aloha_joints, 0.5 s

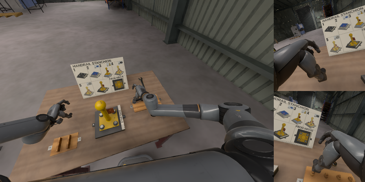R joints 36 54 -75 109 -22 -47 119, 566 -54 969, 37 37 -85, 93 -9 37, 38, tips 17 9 115, 27 84 116, 6 44 75, -13 40 67. L joints 58 103 -102 124 150 37 -24, 492 401 969, 47 -24 -85, -85 -38 -37, 38, tips 17 -9 115, 27 -84 116, 6 -44 75, -13 -40 67. Torso joints 773. Base. Camera 126 -11 1523, 63 -9 -77, -14 -99 0
[1.014, 1.792, -1.787, 2.163, 2.610, 0.638, -0.411, 0.39, 0.017, -0.009, 0.115, 0.027, -0.084, 0.116, 0.006, -0.044, 0.075, -0.013, -0.040, 0.067, 0.620, 0.939, -1.315, 1.910, -0.383, -0.827, 2.083, 0.39, 0.017, 0.009, 0.115, 0.027, 0.084, 0.116, 0.006, 0.044, 0.075, -0.013, 0.040, 0.067, 0.773, 0.000, 0.000, 0.000]

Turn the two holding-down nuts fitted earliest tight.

done
